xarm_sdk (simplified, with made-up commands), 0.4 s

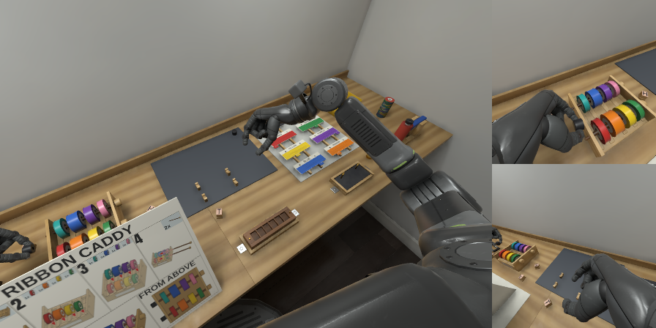R 448 -186 246, -25 57 -78, 93 36 -4, 22, tips 15 21 124, 15 72 125, 6 43 74, -10 40 66, -21 39 59. L 427 416 116, -8 -52 -85, -98 -9 15, 8, tips 16 -31 124, 15 -62 125, 6 -45 63, -10 -43 56, -22 -41 51. Base. Head -20 50. Camera 64 -26 668, 60 -22 -77, -34 -94 0
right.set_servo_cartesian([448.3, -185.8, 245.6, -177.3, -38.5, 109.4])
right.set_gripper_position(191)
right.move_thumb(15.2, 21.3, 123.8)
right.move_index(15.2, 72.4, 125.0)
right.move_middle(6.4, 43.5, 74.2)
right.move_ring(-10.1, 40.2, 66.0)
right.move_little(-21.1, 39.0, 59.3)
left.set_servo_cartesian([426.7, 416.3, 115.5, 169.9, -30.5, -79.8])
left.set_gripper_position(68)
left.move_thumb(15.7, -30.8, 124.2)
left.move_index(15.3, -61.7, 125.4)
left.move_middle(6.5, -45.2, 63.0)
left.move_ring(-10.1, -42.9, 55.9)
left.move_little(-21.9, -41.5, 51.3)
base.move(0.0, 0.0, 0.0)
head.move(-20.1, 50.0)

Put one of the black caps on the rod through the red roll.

right.set_servo_cartesian([457.3, -63.7, 199.1, -155.4, -44.0, 95.6])
right.set_gripper_position(189)
right.move_thumb(15.3, 21.2, 123.8)
right.move_index(15.1, 71.9, 125.0)
right.move_middle(6.4, 43.6, 74.4)
right.move_ring(-10.1, 40.3, 65.5)
right.move_little(-20.8, 39.1, 59.5)
left.set_servo_cartesian([401.3, 427.6, 56.9, 160.7, -38.9, -64.0])
left.set_gripper_position(0)
left.move_thumb(17.9, -47.6, 119.2)
left.move_index(17.4, -46.3, 120.3)
left.move_middle(6.4, -45.3, 63.0)
left.move_ring(-10.2, -43.2, 55.6)
left.move_little(-21.2, -40.7, 51.5)
base.move(-0.1, 0.2, 0.0)
